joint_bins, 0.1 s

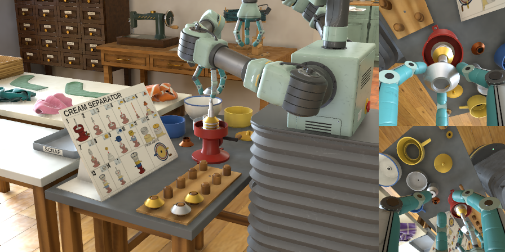R joints 131 60 -103 90 -129 147 34, 437 -411 382, 0 0 -100, -47 88 0, 39, tips 0 -28 146, 24 14 146, -24 14 146. L joints 103 -10 -87 69 -117 116 48, 467 -146 242, 0 0 -100, 99 12 0, 54, tips 0 34 147, 31 -18 147, -31 -18 147. Torso joints 275. Base. Camera -263 1374 675, 45 -84 -32, -88 -47 0

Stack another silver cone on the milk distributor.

128 128 128 128 128 128 128 72 128 128 128 128 128 128 128 128 128 122 128 128 129 123 127 130 71 128 128 128 128 128 128 128 128 128 128 128 128 128
